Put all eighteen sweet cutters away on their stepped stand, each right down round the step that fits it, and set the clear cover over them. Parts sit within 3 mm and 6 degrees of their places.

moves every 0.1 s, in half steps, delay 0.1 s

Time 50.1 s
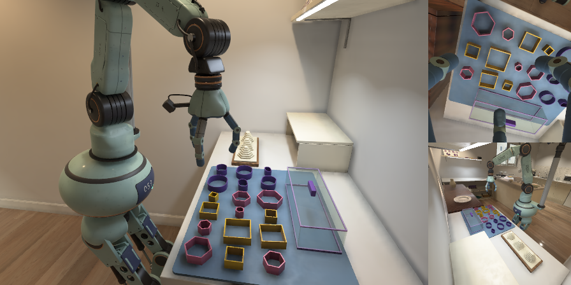C523 R501563387500600499536501593092t500441647i545526647m455526647e441463437

R539540531500516498500t500508500i490494500m510494500
R537540531500516498500t500509500i490494500m510494500
R537542533500516500500t500509500i489494500m511494500
R535542534500516500500t500511500i489494500m511494500
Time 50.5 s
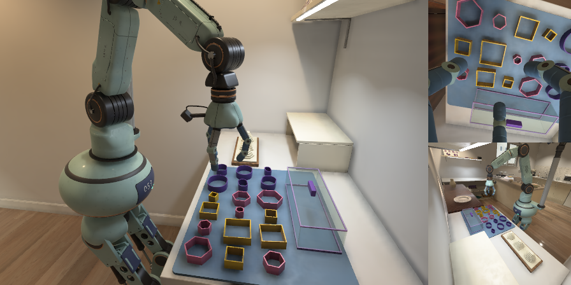C523 R510572394500600499547501588066t500452647i533519647m467519647e447465436

R532542536500518498500t500512500i489494500m511494500
R530542536500518498500t500512500i495497500m505497500
R527546533500516500500t500512500i495497500m505497500
R521550530500514500500t500512500
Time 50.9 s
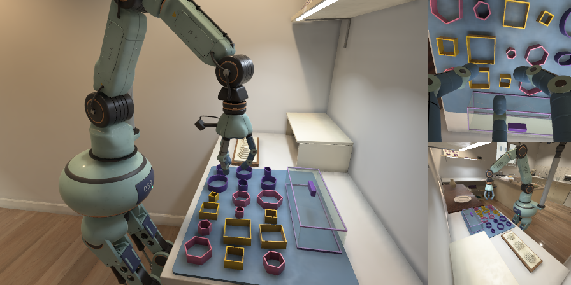C523 R516581401500600499558501582042t500467647i523514647m477514647e454468435

R516556525502514500500t500508497i487493495m513493495
R513558518502514498500t500504500i499499500m501499500
R510562512500514498500
R505564507500512500500
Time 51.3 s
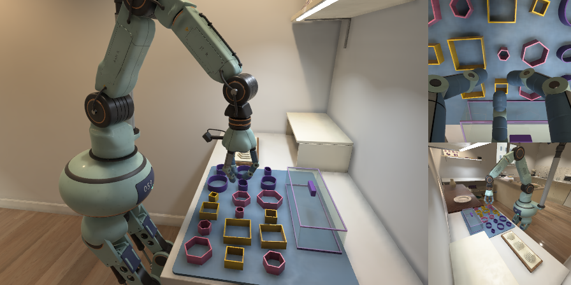C523 R519594406500600500566500575030t500475646i519511646m481511646e462473434

R503562505500512500500t500501500
R501560504500510498500m499501500
R502548502500506498500i501501500
R500534500
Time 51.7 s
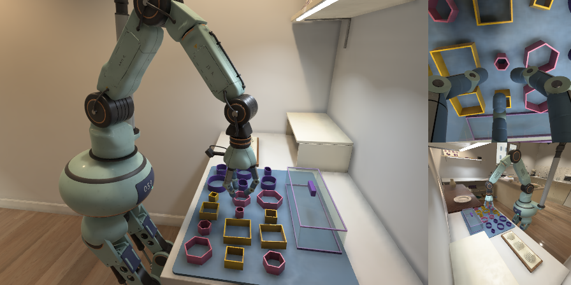C523 R520607407500600500571500570033t500475646i521512647m479512647e468479431

R500518500
R500506500
hold
hold
R502520500
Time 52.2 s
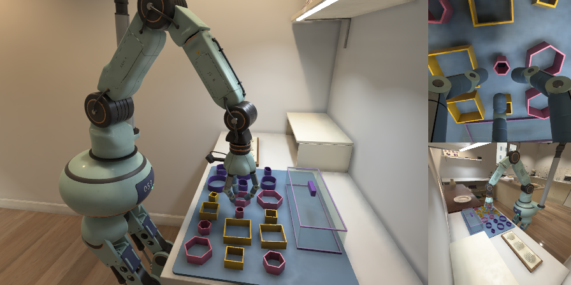C523 R520609407500600500572500570034t500475646i522513647m479512647e470480430

R506540503
R508554503498502500500
R506556503
R502548500500500500500
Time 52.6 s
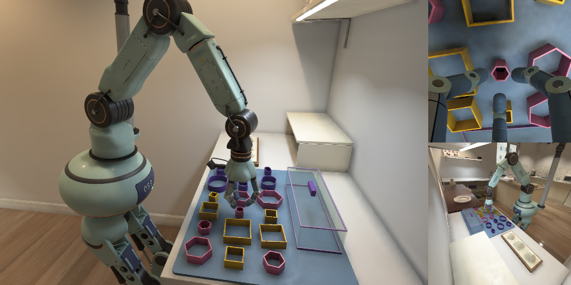C523 R521618407500600500572500569034t500475646i522513647m479512647e476486428

R500532500
R500516500
hold
hold
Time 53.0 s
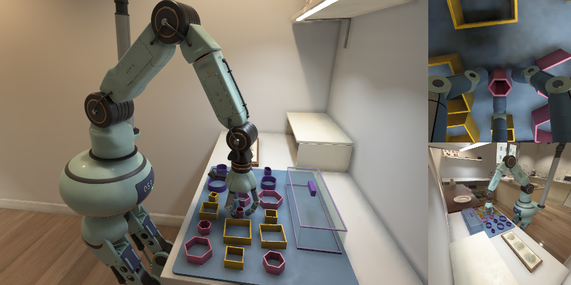C523 R521624407500600500572500569034t500475646i522513647m479512647e478489427

hold
Rt500505500i495497500m505497500
hold
Rt500505500i495497500
Rt500503499i495497498m505497498
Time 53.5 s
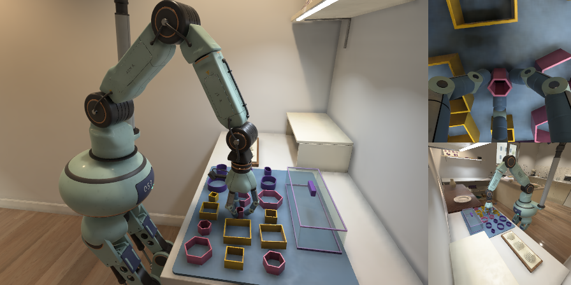C523 R521624407500600500572500569025t500480647i518510647m483510647e478489427

Rt500510496i487492493m513492493
Rt500515492i481489488m519489488
R500490500t500513494i483491491m516491491
R500472500i485491492
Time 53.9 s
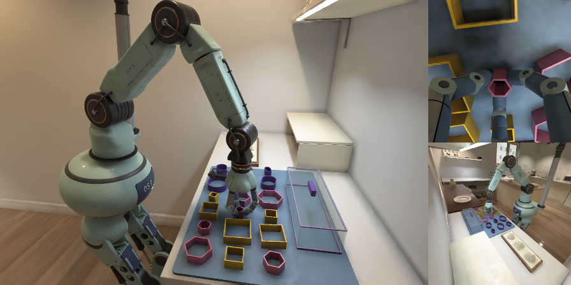C523 R521624407500600500572500569021t500482646i516509646m484509646e478488428

R502450511t500513494i483490490m517490490
R505430529500504500500i482490490
R509432554500506500500
R515450578500508500500
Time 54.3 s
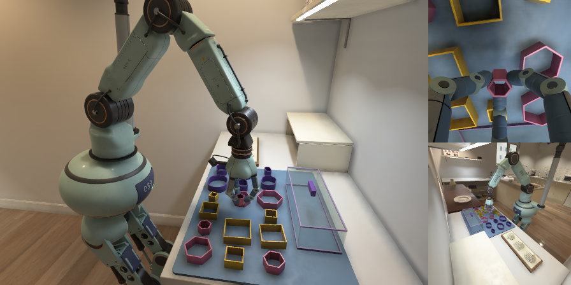C523 R522611413501600500574500568021t500482646i516509646m484509646e471480434

R518470594500510502500
R519480601500512500500
R519486603500512500500
R519488603502512500500
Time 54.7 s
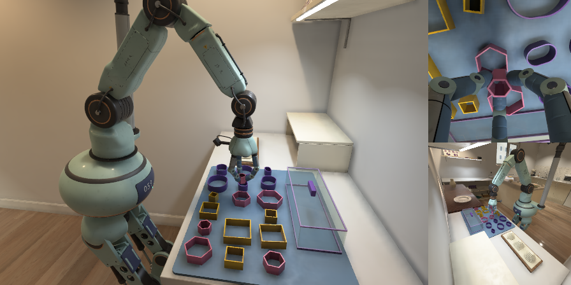C523 R526605435500600499579500561021t500482646i516509646m484509646e470477445

R519488601502512500500
R519486603502514500500
R519488601500514500500
R519488603500514498500
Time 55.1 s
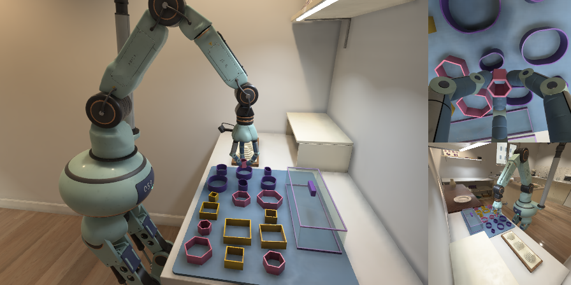C523 R530603457500600499585501553021t500482646i516509646m484509646e470477454

R519488601502514498500
R519488603502514500500
R521488603500512500500
R519488603500512500500
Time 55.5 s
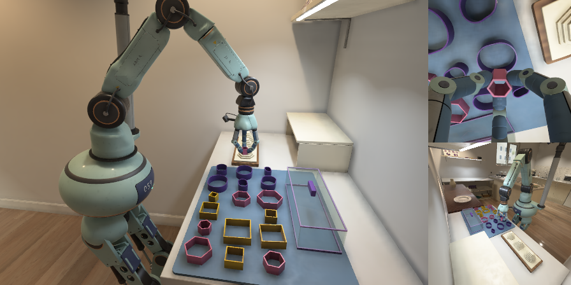C523 R534600480500600498590500544021t500482646i516509646m484509646e471478464

R519488603502512498500
R519490601502512498500
R517500592502510500500
R515514580500506500500
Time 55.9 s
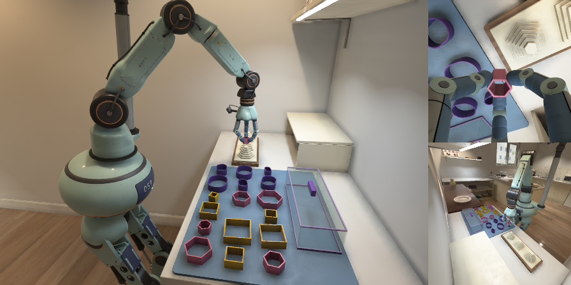C523 R537598502500600499593500536021t500482646i516509646m484509646e474483474

R513524557500504500500
R507528532
R502522511502500498500
R500510502
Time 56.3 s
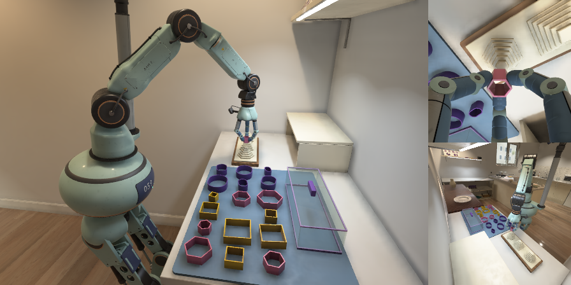C523 R539603510500600499594500534021t500482646i516509646m484509646e477488479

hold
hold
hold
R500508500
R502516502502500502500t500514493i483489490
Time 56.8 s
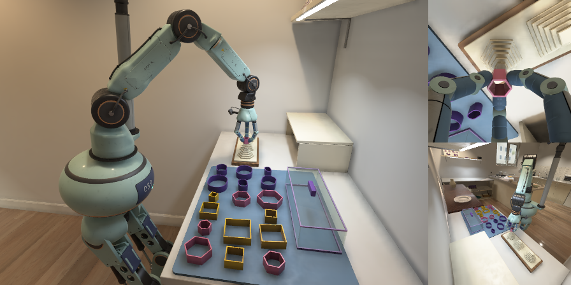C523 R538604510501600499594500534021t500482646i516509646m484509646e477488479

R501520504
R501520504502500502500
R500518502
R500516500
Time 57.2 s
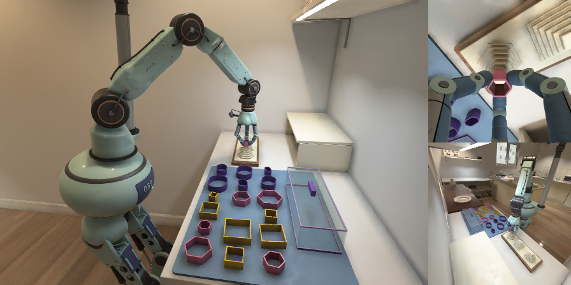C523 R539609511499600500594501534020t500482646i516509646m485509646e480491480

R500512500
R500508500
R500506500
hold
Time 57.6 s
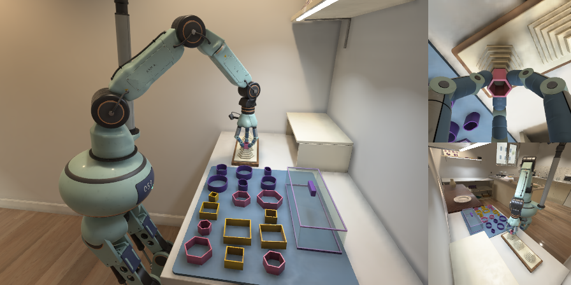C523 R539611511499600500594501534020t500482646i516509646m485509646e480492480

R500500500
hold
Rt500511495i486492493m513493493
Rt500504498i495497498m505497498
Rt500499500i501500500m499500500
Rt500497500i503501500m497501500
Rt500495500i504502500m496502500
Rt500489500i509506500m491506500
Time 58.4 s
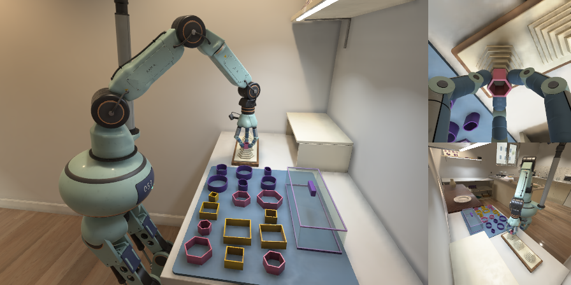C523 R539611511499600500594501534026t500479646i518510646m482510646e480492480

Rt500492500i508505500
Ri505503500m494503500
R500496500t500499500
R500482498t500500501m499500501
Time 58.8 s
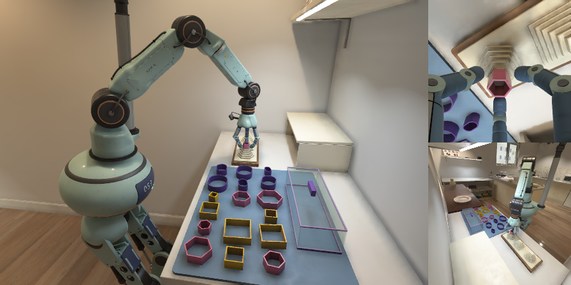C523 R539611511499600500594501534044t500470646i526515646m474515646e480491480

R503466492
R514464466500494500500
R527472440500488500500
R530490432500478500500
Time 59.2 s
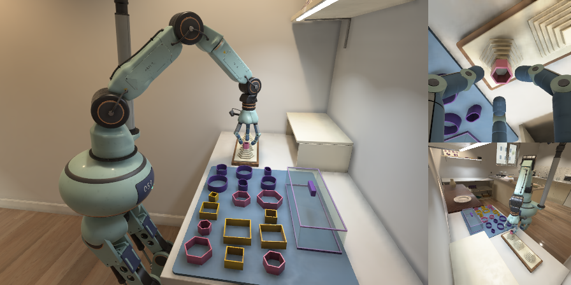C523 R541604506499600500593501537044t500470647i526515646m473515647e479488476

R529504438500468500500
R526510446500466500500
R523508451500466500500
R520508453498464500500
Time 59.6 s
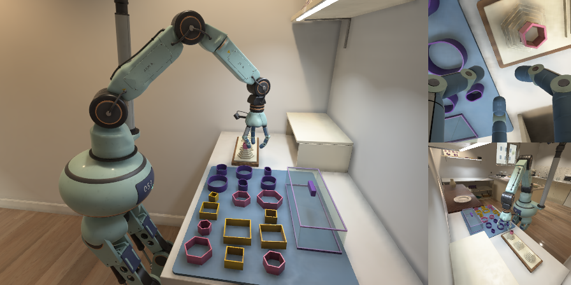C523 R547605493499600500582501557044t500470647i526515646m473515647e482490470

R523510451498464498500
R523514451500464498500
R523516449500464500500
R523522449500466500500
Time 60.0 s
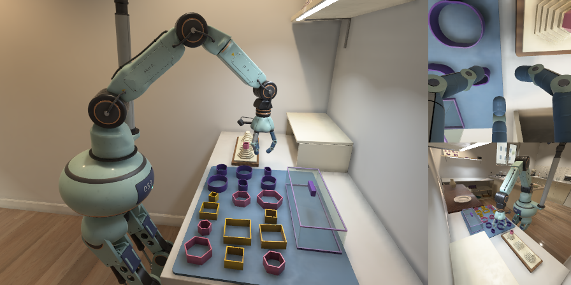C523 R552607482500600500563500578044t500470647i526515646m474515647e485493466

R520528453500470498500
R514530466500480498500
R507526481500490500500
R503516492
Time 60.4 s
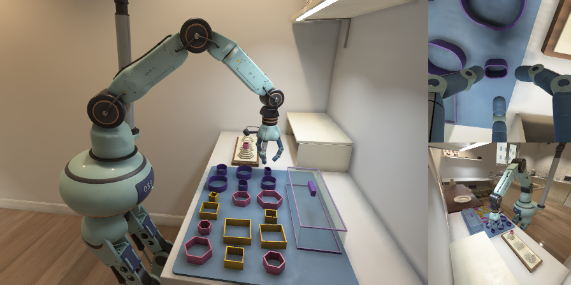C523 R556613473500600500547500588044t500470647i526515646m474515647e489497462

R502504498
hold
hold
R500514500
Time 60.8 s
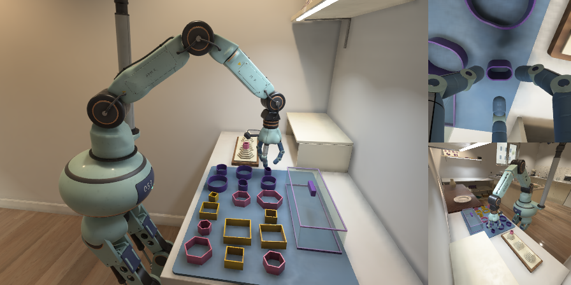C523 R556614473500600500547500588044t500470647i526515646m474515647e489497462

R500528500
R500536500
R500536500
R500532500
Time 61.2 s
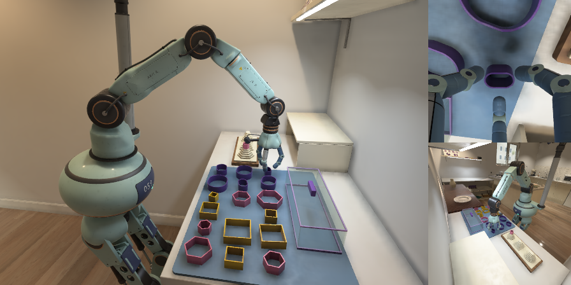C523 R556621473500600500547500588044t500470647i526515646m474515647e492501462

R500522500
R500512500
hold
hold
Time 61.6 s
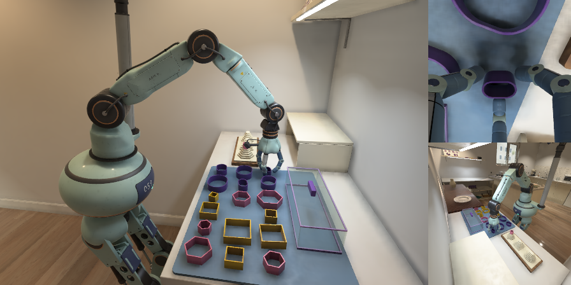C523 R556624473500600500547500588044t500470647i526515646m474515647e493503463

hold
Rt500505500i496498501m505497500
hold
Rt500506500i496498500m505497500
Rt500502499m502499499
Rt500508497i490494496m510494496
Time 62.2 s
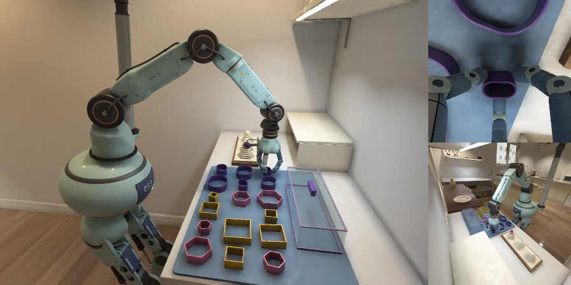C523 R556624473500600500547500588034t500476647i522513647m478512647e493503463

Rt500501500i497498500m502499500
Rt500506498i493496497m508496497
Rt500512495i485492493m517491492
R500490500t500516493i481490489m521488488
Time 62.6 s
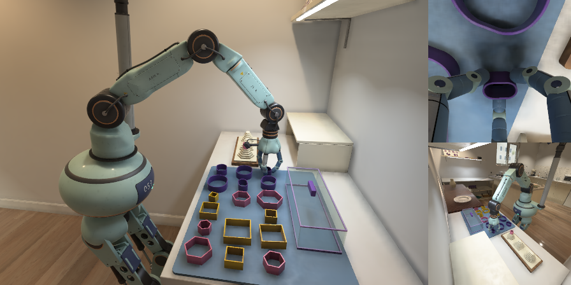C523 R556624473500600500547500588029t500478646i520511646m480511646e493503463

R500472500t500512494i484492491m518490490
R498450510t500510495i486494493m516490491
R498432526t500509496i487495494m515491492
R495432552500504500500t500510496m516491492
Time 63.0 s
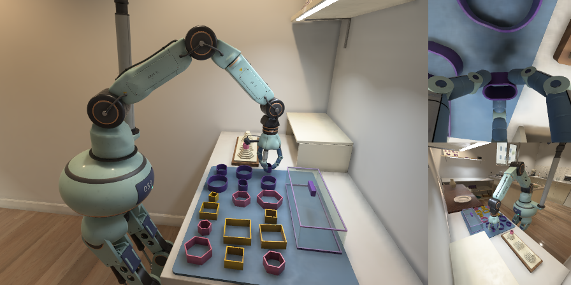C523 R556617474500600500547500588027t500479645i519510645m480511646e489497463

R493448578500506500500t500512495i485494493m518490490
R492466594500506500500i484494493m519489490
R491480602500506500500
R491486602500506502500m518490491
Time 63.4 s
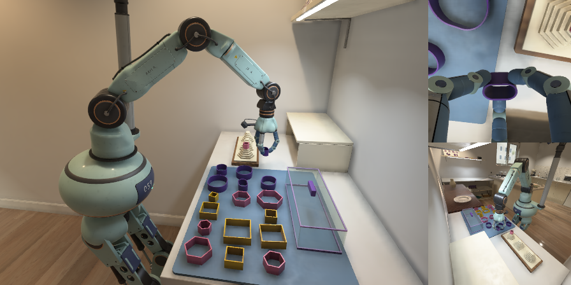C523 R554606491501600500550500586027t500480645i518510645m480511646e485494472

R491486602500508500500t500511495i485494493m517490491
R491486600500508500500
R491486602502508500500
R491486602502508500500t500510496i485495494
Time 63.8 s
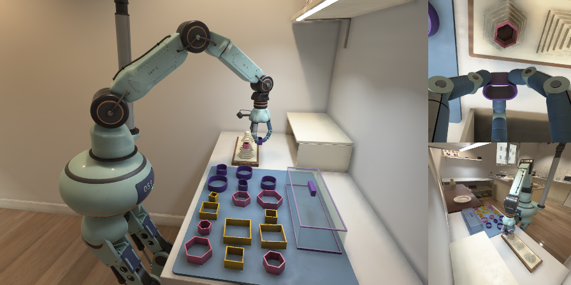C523 R552603514500600499555500583027t500480645i518510645m480511646e484497483

R490486604500508500500
R490486604500506500500
R491488602502506500500
R491490602502508498500i486496494m516491492
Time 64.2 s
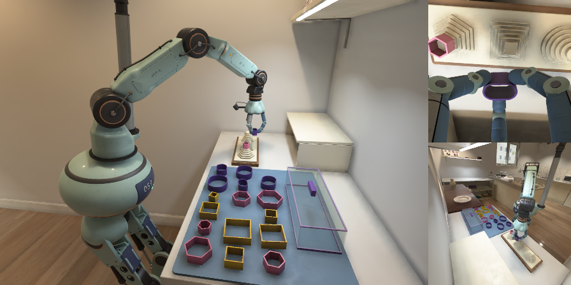C523 R550600533500600499559501580027t500479645i518511646m480511646e483501491

R491492602i487496494
R490504592500504500500t500509496m515491492
R493522574500504500500i488496495
R496532548502504500500
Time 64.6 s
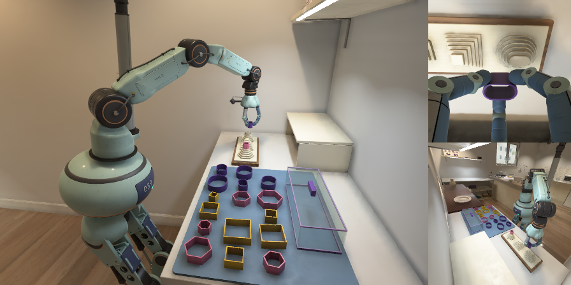C523 R547599555500600500563500578027t500480645i518511646m480511646e482511503

R499534520m516491492
R499524504
R500510500
hold
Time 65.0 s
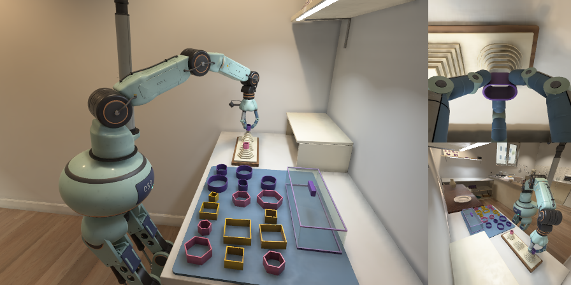C523 R546606561500600500564500577027t500480645i518511646m480511646e483519507

hold
hold
R498510500501498496500
R496518499499498494500
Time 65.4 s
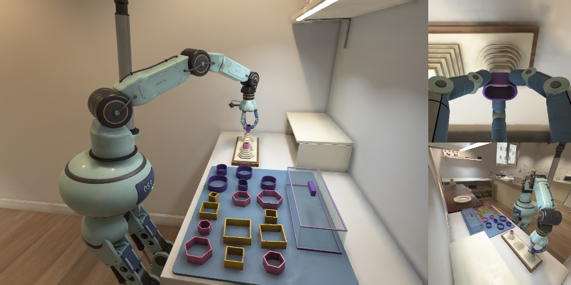C523 R546607561501600501564499577027t500480645i518511646m480511646e482518507

R496518499
R500514500
R502512500
R500510500
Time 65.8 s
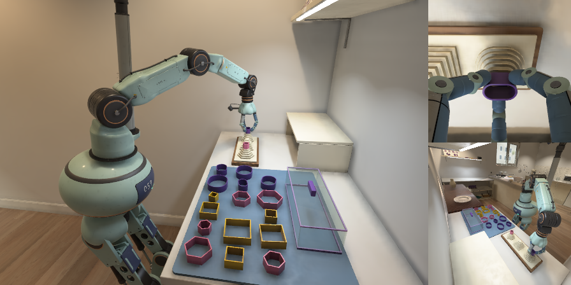C523 R546610561503600500564498577027t500480645i518511646m480511646e482519508

hold
hold
hold
Rt499507497i491497496m513494494
Rt500502499i497499499m505498498
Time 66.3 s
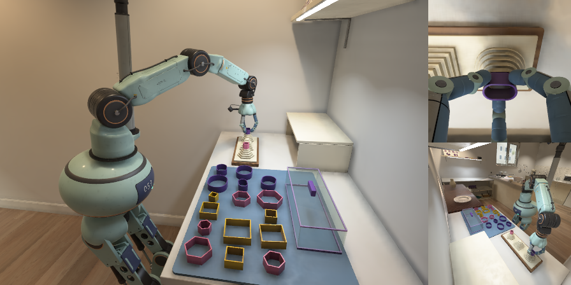C523 R546611561503600500564498577027t500480645i518511646m480511646e482519508

Rt500499500i501500500m499500500
Rt500497500i502501500m497501500
Rt500497500i502502500
hold
Rt500498500i502501500
